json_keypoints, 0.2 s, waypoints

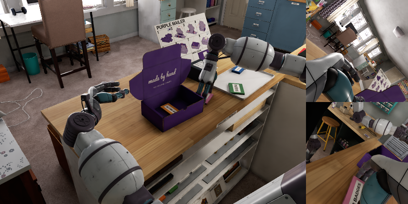R 647 -199 20, 0 1 -100, -29 96 1, 94, tips 21 -1 153, 30 113 155, 6 112 154. L 760 218 179, -5 -100 -5, -100 5 8, 40, tips 21 -28 153, 30 -88 154, 6 -88 154. Base. Camera 105 647 652, 61 -56 -57, -68 -74 0
{"right": {"points": [647.1, -200.0, 139.6, 662.8, -253.0, 18.9, 630.4, -144.1, 20.3], "thumb": [21.2, -1.2, 153.3], "index": [29.7, 113.3, 154.6], "middle": [6.2, 112.5, 154.5]}, "left": {"points": [765.7, 337.6, 185.4, 729.6, 219.4, 181.6, 789.6, 216.5, 177.1], "thumb": [21.1, -27.8, 153.2], "index": [29.7, -88.3, 154.4], "middle": [5.7, -88.4, 154.2]}, "base": [0.0, 0.0, 0.000]}

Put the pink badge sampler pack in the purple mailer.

{"right": {"points": [647.1, -199.4, 135.6, 660.5, -245.2, 15.2, 632.8, -151.9, 16.0], "thumb": [21.4, 5.0, 153.2], "index": [29.7, 111.4, 154.3], "middle": [6.2, 109.9, 154.6]}, "left": {"points": [767.5, 337.3, 186.0, 729.8, 219.5, 181.0, 790.0, 216.0, 176.7], "thumb": [21.3, -27.6, 153.3], "index": [29.6, -88.5, 154.4]}, "base": [0.0, -0.4, 0.000]}
